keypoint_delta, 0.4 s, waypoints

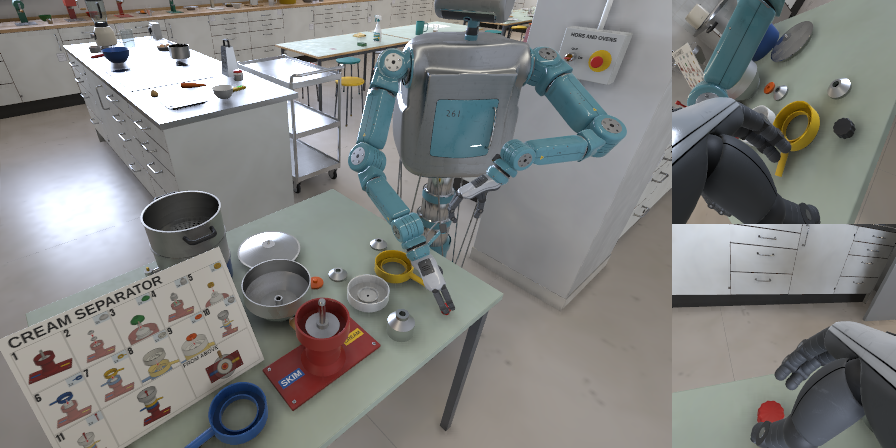R 304 772 750, 50 87 -1, -1 0 -100, 47, tips 15 16 125, 21 78 126, 4 78 125. L 387 644 965, 0 100 -1, 98 0 18, 58, tips 15 -10 124, 21 -83 125, 4 -83 125. Base. Camera 824, 0 57 82, 100 0 0

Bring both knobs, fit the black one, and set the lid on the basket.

R500502499500499504499499495t500500500i500500500m500500500 L499501501505499500496499500t500500500i500500500m500500500 B500500500
